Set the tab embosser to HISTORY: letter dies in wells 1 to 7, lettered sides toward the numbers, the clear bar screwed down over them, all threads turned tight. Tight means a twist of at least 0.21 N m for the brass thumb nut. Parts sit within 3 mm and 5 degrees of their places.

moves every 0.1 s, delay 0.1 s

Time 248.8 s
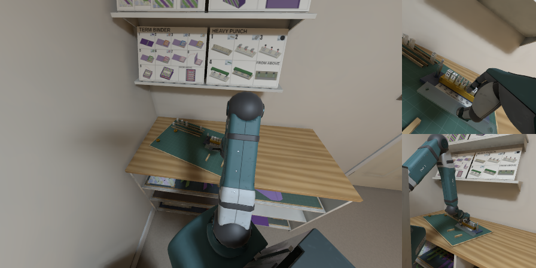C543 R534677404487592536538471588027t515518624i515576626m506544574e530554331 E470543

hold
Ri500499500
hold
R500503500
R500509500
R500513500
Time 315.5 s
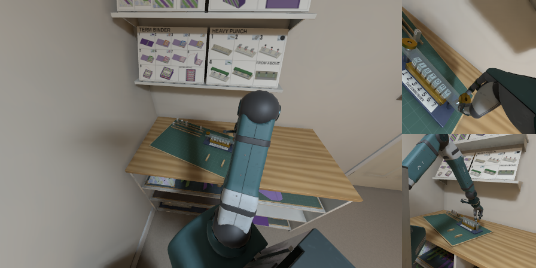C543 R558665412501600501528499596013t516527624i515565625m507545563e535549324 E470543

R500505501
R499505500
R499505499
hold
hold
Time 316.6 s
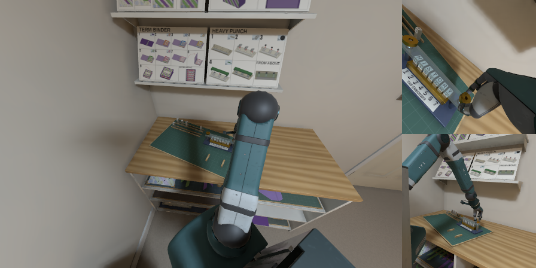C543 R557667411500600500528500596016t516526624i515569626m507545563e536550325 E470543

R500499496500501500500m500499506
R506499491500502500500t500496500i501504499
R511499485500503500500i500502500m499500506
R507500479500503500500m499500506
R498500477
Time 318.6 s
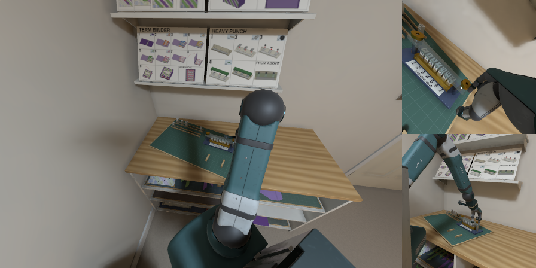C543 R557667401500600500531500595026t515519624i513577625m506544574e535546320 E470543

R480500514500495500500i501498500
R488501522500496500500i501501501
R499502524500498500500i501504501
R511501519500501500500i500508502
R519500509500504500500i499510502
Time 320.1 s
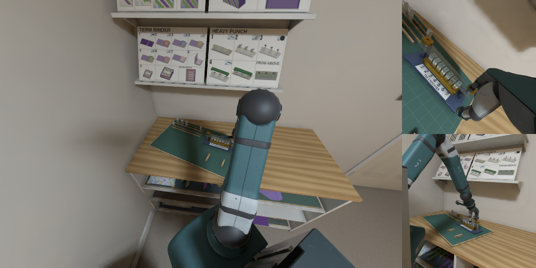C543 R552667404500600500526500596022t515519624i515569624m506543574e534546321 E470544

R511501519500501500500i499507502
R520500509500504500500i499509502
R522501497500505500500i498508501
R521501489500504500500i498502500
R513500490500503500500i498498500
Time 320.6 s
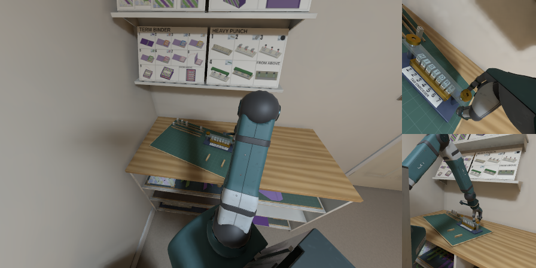C543 R558668408500600500530500595027t516519624i515580626m506544574e535549324 E470543

R504499496i499496500
R501500500i500496500
Ri501497499
hold
hold
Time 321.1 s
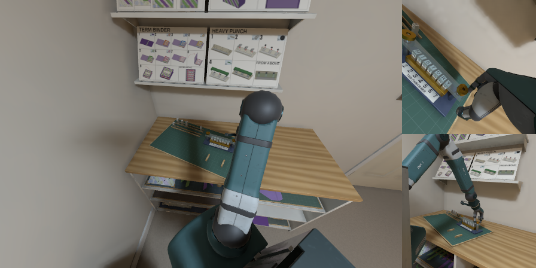C543 R560668407500600500532500595025t515519624i515575625m506544574e537549323 E470543

R498500490i500498500
R495500481
R488500483500498500500
R481500493500496500500i501497500
R479500505500495500500
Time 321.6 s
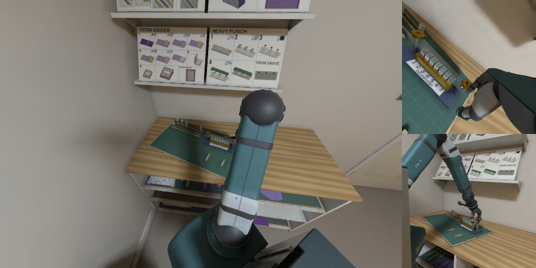C543 R557668401500600500530500595024t515519624i514574625m506544574e535546321 E470544

R481501514500495500500
R489501521
R499501524i500506501
R511501518500502500500i500508501
R520500509500504500500i499509501
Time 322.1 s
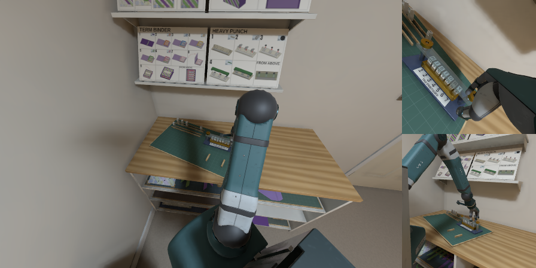C543 R553668409500600500526500597022t515519624i517570625m506544574e534549324 E470544

R522500497500505500500i498508501
R519500488500504500500i498502500
R510500480500503500500i498498500
R500500478i499496499
R490500484500499500500i500494499
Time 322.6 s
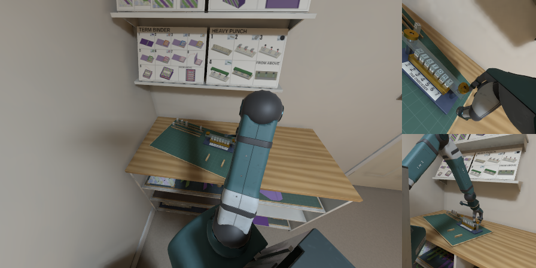C543 R559668404500600500531500595028t515519624i514581626m506544574e536548322 E470543

R482500492500497500500i501492499
R479500504500495500500i502493500
R479500514499495500500
R488501522499496500500
R499501524
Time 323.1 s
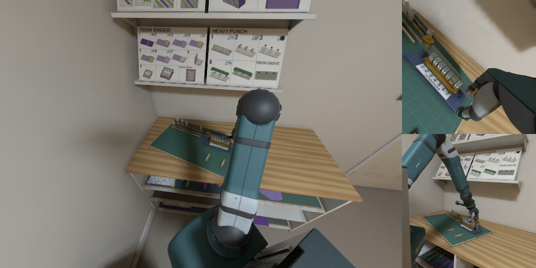C543 R552668405500600499526501597021t515519624i516567625m506544574e534547322 E470543

R511501518500501500500i500507501
R520501509501504500500i499509501
R523501497501505500500i498510501
R523500489500505500500i498504500
R517499491500504500500i498499500
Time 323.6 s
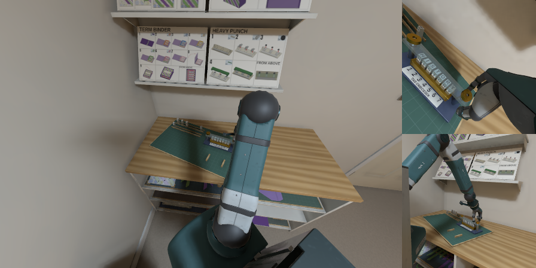C543 R558668408500600500530500596027t516519624i516580626m506544574e535549324 E470543

R509499498i499497500
R503501504i500497500
R498501506499499500500i500497500
R494500507500498500500
R493500507500498500500i500498500
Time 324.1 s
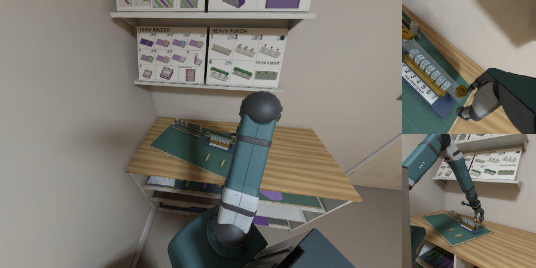C543 R560668408500600499531501595025t515519624i515575626m506544574e537550324 E470543

R493501507500498500500
R494501506
hold
hold
hold
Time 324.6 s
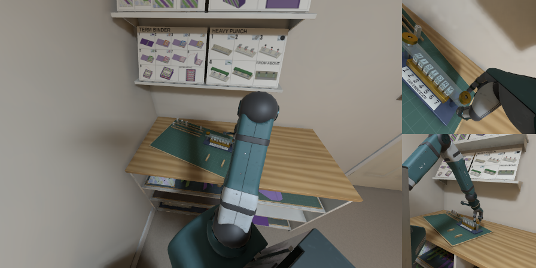C543 R558669411500600500529501596025t515519624i515574626m506544574e536550326 E470543

Rt500505500i500493500
hold
Ri500493500
Rt499504500i500498499
Rt499504500
Rt500504500
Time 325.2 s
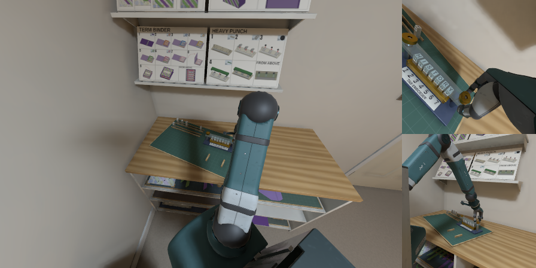C543 R558669411500600500529500596017t515525624i515570626m506544574e536550326 E470543

Rt500505500i500499500
Rt500505500i500499500
Rt500505500i500499500
Rt500502500
Rt501504499i501494499
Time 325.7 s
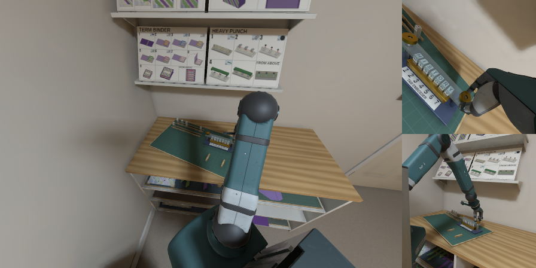C543 R558669411500600500529501596011t515531624i516569625m506544573e536550326 E470543

Rt501508497i502489497m500500497
Rt501512496i502485496
Rm500500497
Ri501487497m500500497
Rm500500497
Rm500500497
Rm500500497
hold
Rm500500497
hold
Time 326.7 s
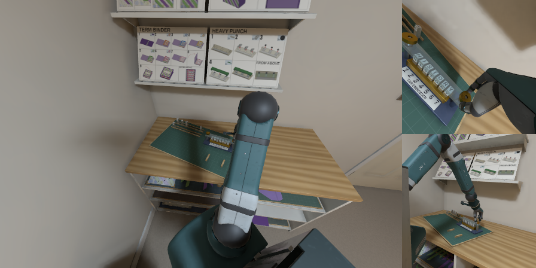C543 R558669411500600500529500596010t515531624i515569625m506544566e536550326 E470543

Rm500500497
hold
hold
Rm500501499
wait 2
Rt501507498i501493498m500499502
Rt500496500i500504500m500499503
Rt498495500i501505500m500499503
Rt493497500i507503500m500500503
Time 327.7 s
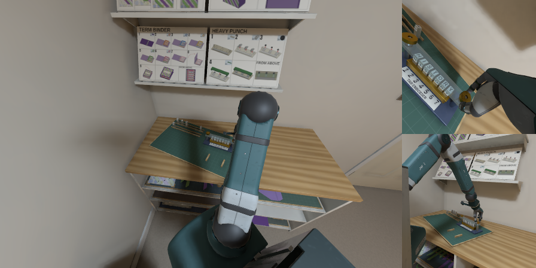C543 R558669411500600500529500596011t515530624i515569625m506544564e536550326 E470543

Rt487502500i513498500
Rt484507500i515493500m500500502
Rt489508500i511492500m500500502
Rt498510499i503491499
Rt507513499i495488498
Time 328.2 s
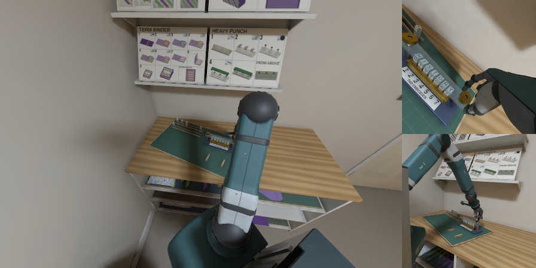C543 R558669411500600500529500596009t499532624i531567625m506544568e536550326 E470543

Rt511514498i492486496m500500501
Rt511508499i493489497
Rt511508499
R500500500t512508498i494489496
Rt512509497i493489496
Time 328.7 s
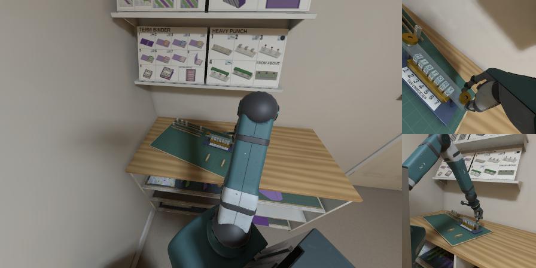C543 R558669411500600500529500596002t502537624i528564625m506544569e536550326 E470543

Rt513510497i492489496m500500501
Rt514511496i493488496
Ri494487496
Rt512514495i496486496
hold
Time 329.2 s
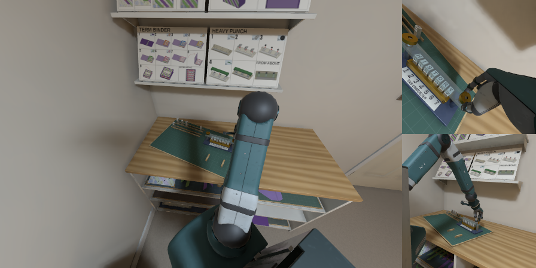C543 R557669411500600500529500596009t510531625i519568626m506544570e536550326 E470543

Rt505500499i497501499
Rt503497500i498504500
Rt502496500i499505500
Rt496497500i503503500
Rt489500500i511499500
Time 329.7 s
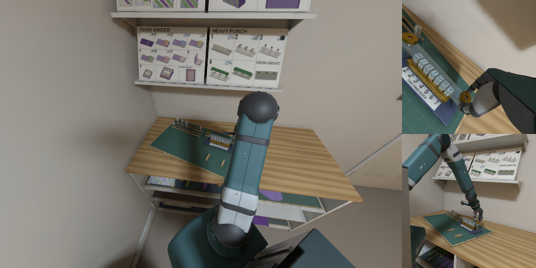C543 R558669411500600500529500596016t517527625i514573625m506544570e536550326 E470543

Rt483505500i516495500
Rt485508500i515492500
Rt493510499i507491499
Rt503513499i498488498
Rt510515498i493486497
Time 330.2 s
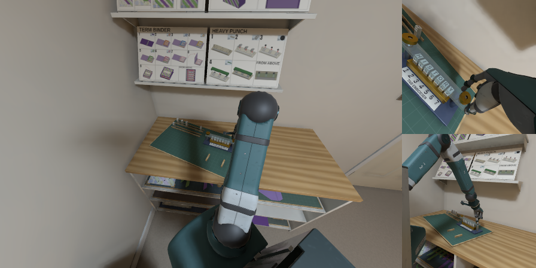C543 R558669411500600500529500596005t499535624i532565625m506544570e536550326 E470543

Rt513510499i493488497
Ri493489497
Rt512508498
Rt512509497i493489496
Rt513510496i493489495
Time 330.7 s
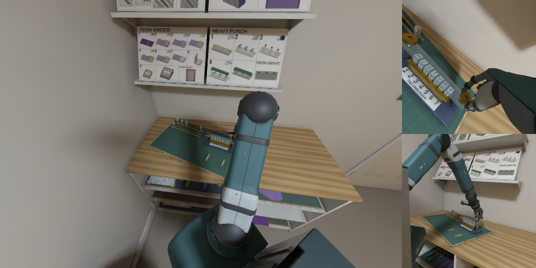C543 R557669411500600500529500596004t503535625i528565626m506544570e536550326 E470543

Rt514511496i492488495
Rt514513496i493487496
Rt513513495i494486496
Rt511515495
Rt506500500i497500500
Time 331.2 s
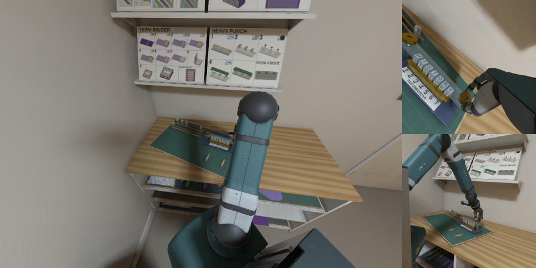C543 R557669411500600500529500596010t511532624i518569626m506544570e536551326 E470543

Rt505497500i499503500
Rt504495500i499505500
Rt500496499i501503499
Rt492499500i508501500
Rt485504500i514496500
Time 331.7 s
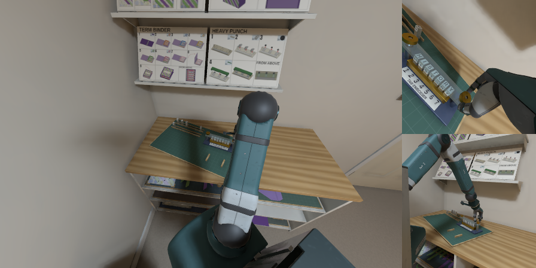C543 R557669411500600500529500596016t516527624i515573625m506544570e536550326 E470543

Rt483508500i516493500
Rt489509500i510491500
Rt499511500i501490499
Rt509514498i495487497
Rt512515498i493485496
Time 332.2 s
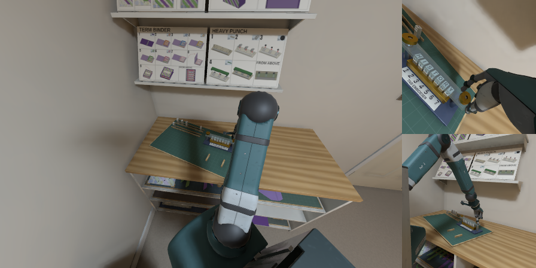C543 R558669411500600500529500596005t498535625i531565625m506544570e536550326 E470543

Rt512509499i493489497
Rt512508499
Rt513508498i493489496
Rt514509497i493489496
Rt515510496i493489495
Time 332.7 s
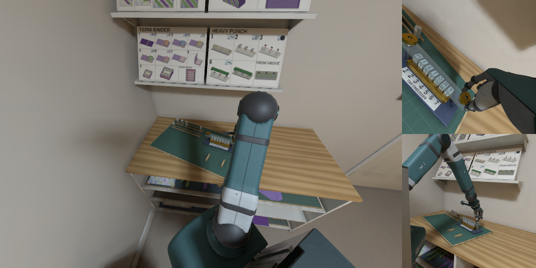C543 R557669411500600500529500596003t502536624i527565626m506544570e536551326 E470543

Rt515510496i492488496
Rt515511496
Rt515512496i495487496
Rt515513496
R500499499500500500500t511496501i497502500
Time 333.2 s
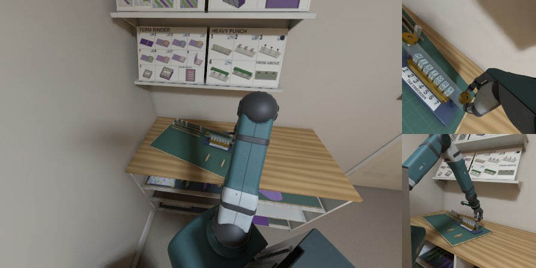C543 R557669411500600500529500596007t506533623i517568625m506544570e536551326 E470543

Rt511494501i498505500
Rt510494501i499506500
Rt498497500i505503500
Rt488501500i512499500
Rt483506500i516494500
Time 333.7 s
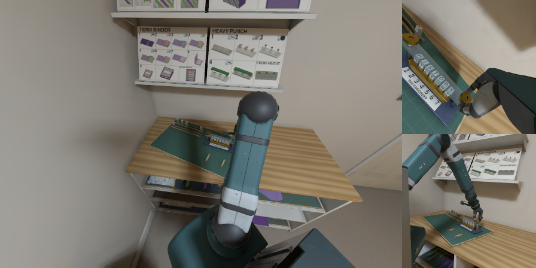C543 R557669411500600500529500596016t516527624i515573625m506544570e536550326 E470544

Rt486509500i513492500
Rt495510499i505491499
Rt505513499i497488498
Rt511515498i493486496
Rt512508499i494489497
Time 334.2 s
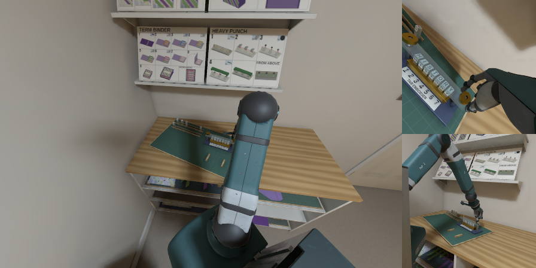C543 R558669411500600500529500596001t500537624i531563625m506544570e536550326 E470543

Ri494490497
Rt512507498i494490497
Rt512508497i492490496
Rt514508497i492490496
Rt515509497i492490496
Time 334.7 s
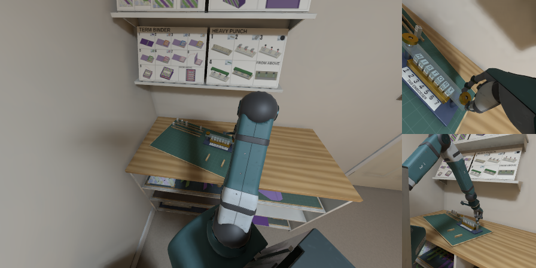C543 R557669411500600500529500596002t502537623i527564625m506544570e536550326 E470543

Rt517510497i493489496
Ri494488497
Rt517512497
Rt514497501i495502500
Rt514495501i496505500
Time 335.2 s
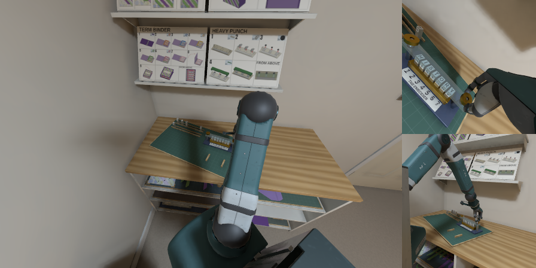C543 R557669412500600500528500596008t504533623i518567626m506544570e536551326 E470543

Rt512495500i496506499
Rt501497500i502503500
Rt490500500i509500500
Rt484504500i515495500
Rt483508500i515492500
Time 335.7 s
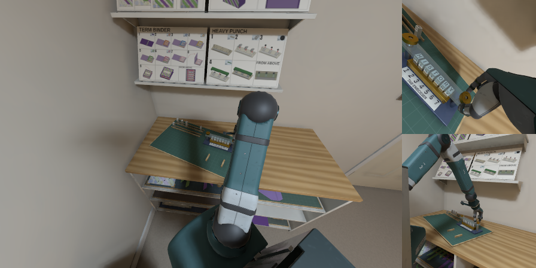C543 R557669411500600500529500596017t514527624i518573626m506544570e536550326 E470543

Rt491509500i508491499
Rt501512499i500489498
Rt510515499i494487497
Rt511514498i493486496
Rt512508499i494490497
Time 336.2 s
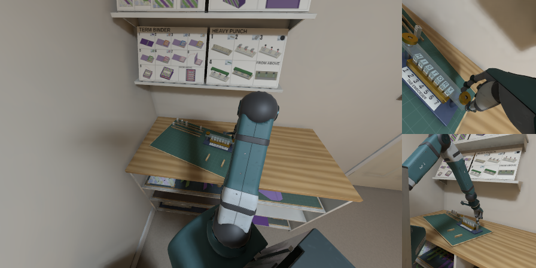C543 R558669411500600500529500596001t501538624i530563625m506544570e536550326 E470543

Ri494490496
Rt513508497i493490496
Rt513509497i492490496
Rt515509496i492490496
Rt515510496i492489496
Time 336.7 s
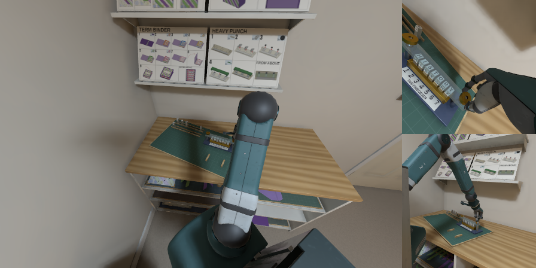C543 R557669411500600500529500596003t503536624i526565625m506544570e536550326 E470543

Rt516511496i493488496
hold
Rt516514497
Rt513508498i499491498
Rt510499500i499500500
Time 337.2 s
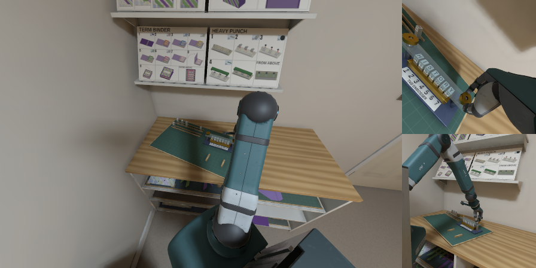C543 R557669411500600500528500596008t507533623i516568625m506544570e536551326 E470543

Rt509493501i499506501
hold
Rt504497500i499504500
Rt500499500
Ri500500499
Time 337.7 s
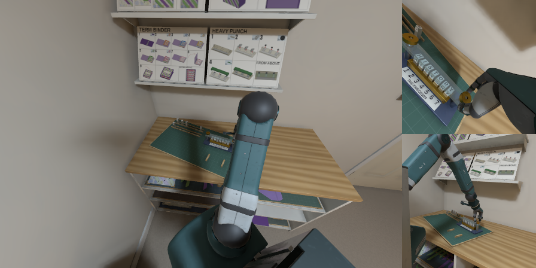C543 R557669411500600500529500596017t517526624i514573626m506544570e536550326 E470543

Ri500499500
Rt500498500i501498500m500500502
Rt499497500i501497500
Rm500500502
R500495500t499486500i500510500m500500502
R500487499t499484500i500514500m500500502
R501479498501500500500m500500502
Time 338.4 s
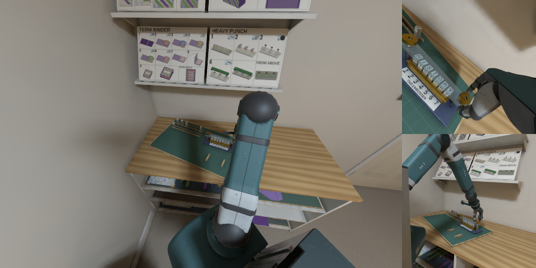C543 R558667411500600500529500596026t515519624i515576625m506543573e536550326 E470543

R505472496503501499500
R514469492507503498500t500493500i500507500
R526470487512506496500t500483500i500517500
R538474481517509494500t501483499i500517499
R549478476522511491500t500485498i500513498
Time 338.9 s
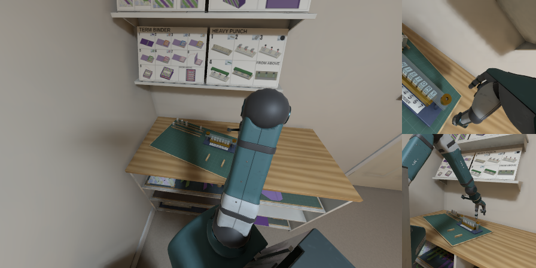C543 R565653408505599513534486593056t515499625i515596626m506543574e535544315 E470543

R555481472524512488500i500506498
R557483471525513487500
R555484473523513487500t500498500
R550487476520511487500
R542490480517509488500
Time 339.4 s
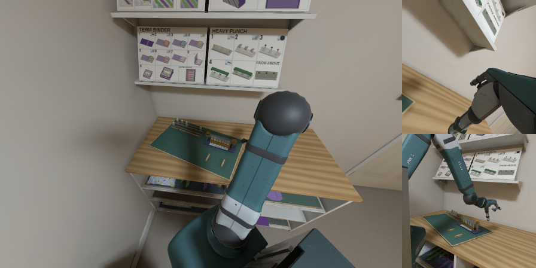C543 R593642396530582548545443569071t515488623i515604624m506543574e540541307 E470543

R534492483513508490500
R526494487510506492500
R518496491507504494500
R511499494504503496500
R506499497
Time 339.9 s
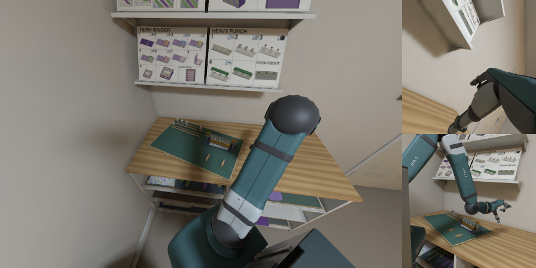C543 R607638389547566558542425551071t515488623i515604624m506543574e548545311 E470544

R502500499
hold
R500501500500500500500
hold
R500500500
hold
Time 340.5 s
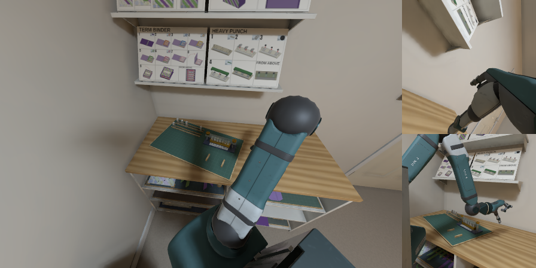C543 R608638389548565559542424550071t515488623i515604624m506543574e549546311 E470543

hold
hold
hold
hold
hold
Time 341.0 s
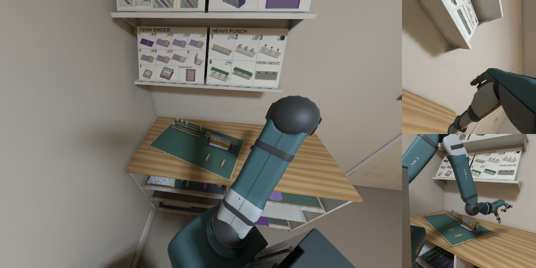C543 R608638389548565559542424550071t515488623i515604624m506543574e549546311 E470543

hold
hold
hold
hold
hold
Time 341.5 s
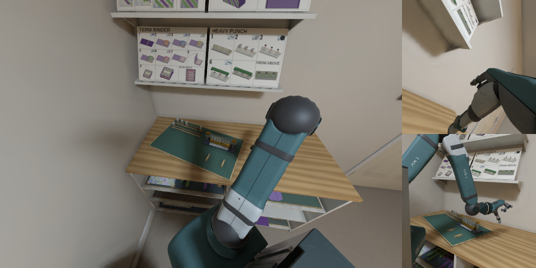C543 R608638389548565559542424550071t515488623i515604624m506543574e549546311 E470543

done
